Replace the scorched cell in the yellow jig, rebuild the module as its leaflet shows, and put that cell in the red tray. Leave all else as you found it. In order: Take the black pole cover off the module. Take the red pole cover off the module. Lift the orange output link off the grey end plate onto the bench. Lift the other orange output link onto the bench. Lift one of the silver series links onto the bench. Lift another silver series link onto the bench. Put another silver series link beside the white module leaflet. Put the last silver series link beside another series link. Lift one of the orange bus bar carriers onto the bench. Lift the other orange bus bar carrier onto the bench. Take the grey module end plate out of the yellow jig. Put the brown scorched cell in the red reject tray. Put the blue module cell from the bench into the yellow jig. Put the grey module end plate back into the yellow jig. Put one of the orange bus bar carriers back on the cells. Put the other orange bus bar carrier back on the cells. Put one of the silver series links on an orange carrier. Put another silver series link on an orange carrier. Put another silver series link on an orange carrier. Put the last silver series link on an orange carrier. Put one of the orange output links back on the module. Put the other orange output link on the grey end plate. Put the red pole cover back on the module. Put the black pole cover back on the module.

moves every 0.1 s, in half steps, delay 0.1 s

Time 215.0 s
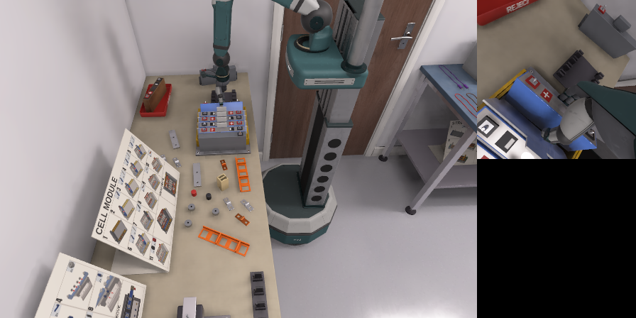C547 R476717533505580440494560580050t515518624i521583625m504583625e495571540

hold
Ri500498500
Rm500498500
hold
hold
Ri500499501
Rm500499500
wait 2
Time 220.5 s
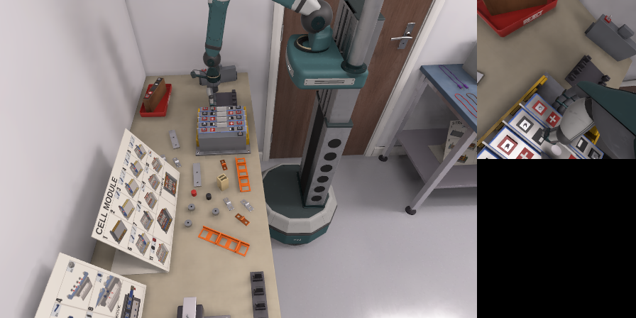C547 R466712526503580440495560580044t515518624i521577626m505577625e495569533

hold
R499494508500502500500m499499500
R500484516500506500500i500499499
R500464514
R499448508
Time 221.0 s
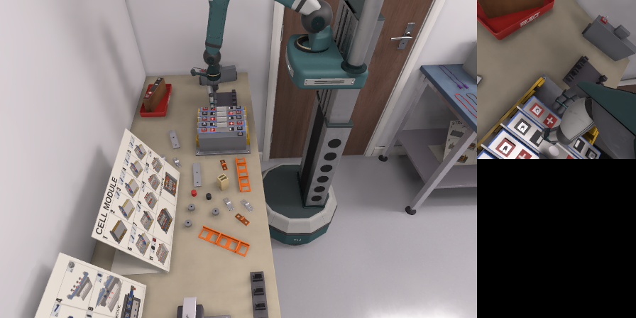C547 R466710528502580440497560580043t515518624i521576625m504576625e496568534

R500444502
R500450500
R500460500i500500501
R500470502
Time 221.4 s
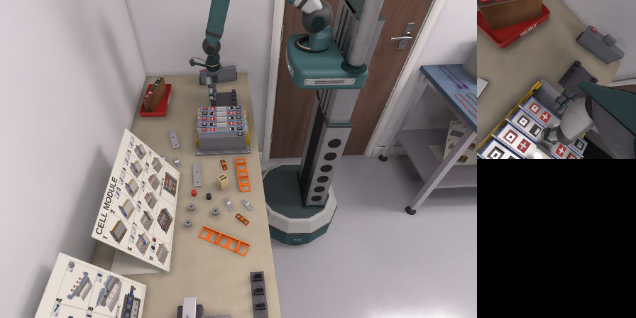C547 R466699528502580440497560580043t515518624i521576625m504576625e502559534

R500480502
R500486500
hold
hold
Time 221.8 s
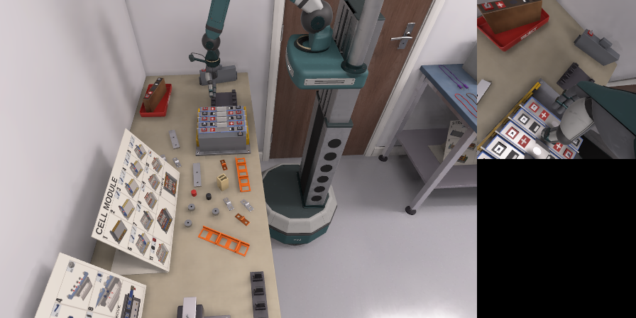C547 R466695528502580440497560580043t515518624i521576626m504576625e505555534

hold
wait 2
R501498522501502506500t500505500i500494500m500495500
R501498548502502512500
R503500574503502518500i500493500m500495500
